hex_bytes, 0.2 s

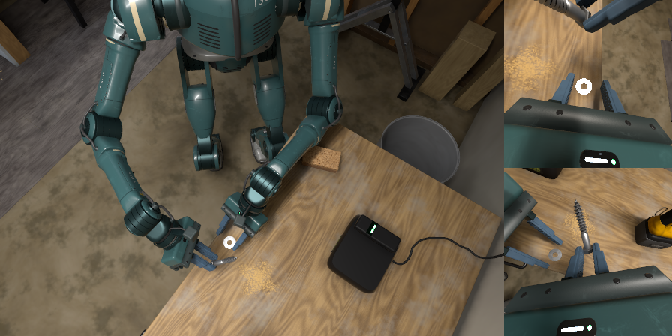R -93 851 104, 64 68 -35, -16 -33 -93, 18. L -54 909 172, -45 74 -49, -73 1 68, 50. Camera 954, 1 92 38, 100 -1 0

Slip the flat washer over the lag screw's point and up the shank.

800800800800800800FFF7997D988F8008008008C1
